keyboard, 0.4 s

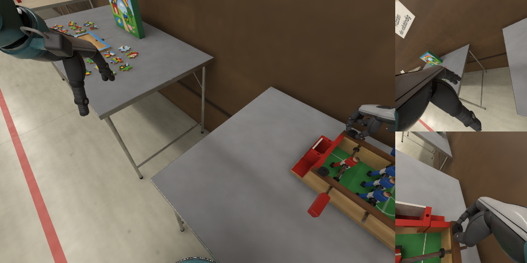R 519 458 376, 0 100 1, -8 -1 100, 10, tips 8 28 123, 17 61 125, 7 45 63. L -214 239 306, 0 100 -3, -8 -3 -100, 96, tips 15 12 123, 21 -106 124, 4 -106 125. Base. Camera 557, 0 77 63, 100 0 0

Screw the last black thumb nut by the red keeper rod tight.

R> z5 thumb -6 -14 3 index -1 11 3
